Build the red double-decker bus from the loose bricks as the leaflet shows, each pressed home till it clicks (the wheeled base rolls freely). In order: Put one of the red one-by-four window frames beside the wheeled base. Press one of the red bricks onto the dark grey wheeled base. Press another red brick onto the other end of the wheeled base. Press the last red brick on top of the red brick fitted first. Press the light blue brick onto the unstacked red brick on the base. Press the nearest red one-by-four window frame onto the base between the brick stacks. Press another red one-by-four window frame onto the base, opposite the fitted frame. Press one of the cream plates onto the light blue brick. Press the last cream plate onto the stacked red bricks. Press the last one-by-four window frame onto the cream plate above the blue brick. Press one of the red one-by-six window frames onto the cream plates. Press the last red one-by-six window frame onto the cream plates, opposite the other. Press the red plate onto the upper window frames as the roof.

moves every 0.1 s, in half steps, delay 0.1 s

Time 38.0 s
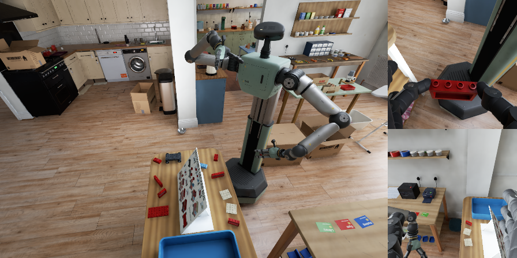C537 R549578503525530408404499473126t500425645i523574647m500574647r477574647e493598617 L630738488467558575591500541057t500540645i523422645m500466646r477422645e706647456

B505467509
B506458511
B507451512
B508446515
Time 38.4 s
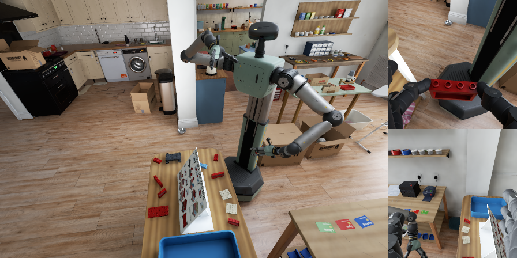C537 R541578509527530409404499471126t500425645i523574647m500574647r477574647e481598623 L622738496465557574590500543057t500540645i523422645m500466646r477422645e699647467

B509441517
B510437518
B511434518
B511433518
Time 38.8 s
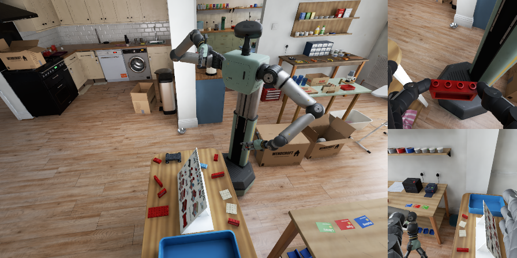C537 R524578521532530410406499466126t500425645i523574647m500574647r477574647e459598631 L606738512461557572588500548057t500540645i523422645m500466646r477422645e684647487

B511432518
B511433518
B510436518
B510439517
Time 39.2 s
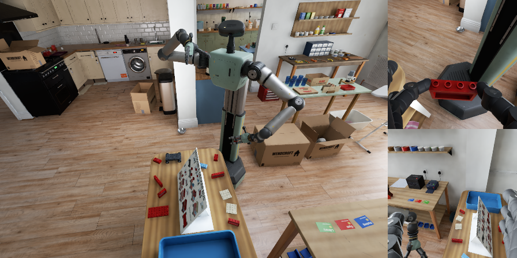C537 R503578535537530412408499461126t500425645i523574647m500574647r477574647e433598640 L585738530457558570585500552057t500540645i523422645m500466646r477422645e665647509

B509445515
B508450514
B507458512
B505466510
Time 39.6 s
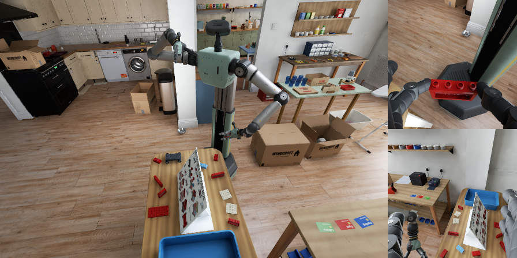C537 R485578544541530414410500457126t500425645i523574647m500574647r477574647e411598646 L568738544454558567583500556057t500540645i523422645m500466646r477422645e649647527

B504474507
B502483504
B501492502
B504497502
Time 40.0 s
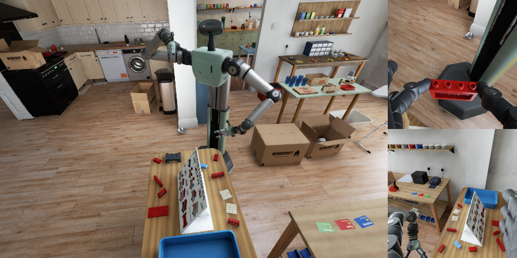C537 R477578549543530415411500455126t500425645i523574647m500574647r477574647e400597649 L559738550453558566581500558057t500540645i523422645m500466646r477422645e641647535

B511494503
B521489506
B530483509
B538478511
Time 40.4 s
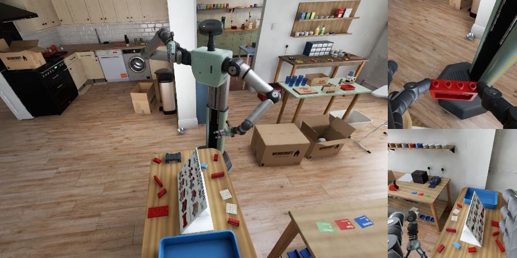C537 R476577546544530415411499454126t500425645i523574647m500574647r477574647e395598646 L557738548451557566581501559057t500540645i523422645m500466646r477422645e637647534

B544475512
B551472514
B555470516
B556470517
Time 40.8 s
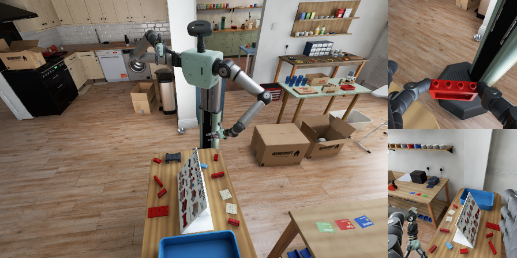C537 R457578535547530417413499451126t500425645i523574647m500574647r477574647e374598632 L539738540449558564578500562057t500540645i523422645m500466646r477422645e620648529

B557469517
B556469517
B553471516
B550473515
